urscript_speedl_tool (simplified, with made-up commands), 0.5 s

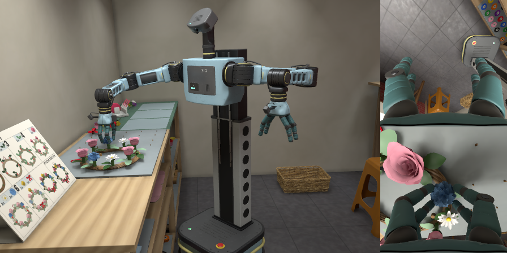R -431 436 1519, -2 100 0, 14 0 99, 33, tips 19 -24 130, 19 25 131, -19 24 131, -19 -25 131. L 323 355 1188, 0 100 0, -68 0 73, 112, tips 19 66 131, 19 -66 131, -19 -66 131, -19 66 131. Base. Camera 513, -1 25 97, 100 5 0

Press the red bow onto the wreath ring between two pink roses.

right: speedl(in_tool([0.012, 0.017, -0.052, 0.00, 0.00, 0.07]), a=5)
right: rq_move(130)
right: set_thumb([-0.002, -0.019, 0.001])
right: set_index([0.000, 0.018, 0.000])
right: set_middle([0.000, 0.018, 0.000])
right: set_ring([0.000, -0.016, 0.000])
left: speedl(in_tool([0.000, 0.000, 0.000, 0.00, 0.00, 0.00]), a=5)
left: rq_move(0)
left: set_thumb([0.000, 0.000, 0.000])
left: set_index([0.000, 0.000, 0.000])
left: set_middle([0.000, 0.000, 0.000])
left: set_ring([0.000, 0.000, 0.000])
set_base([0.000, 0.000, 0.000])
